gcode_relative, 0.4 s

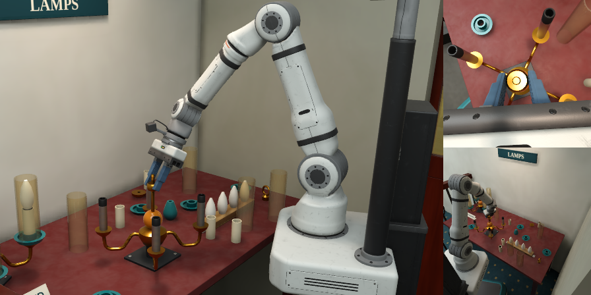R 526 -4 233, 32 39 -86, 77 -64 0, 33. Camera 92 1384 809, 16 -94 -30, -98 -18 4

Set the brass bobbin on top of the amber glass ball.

G91 G1 X-0.6 Y-0.2 Z-48.9 A0.0 B0.0 C0.0 S29.0
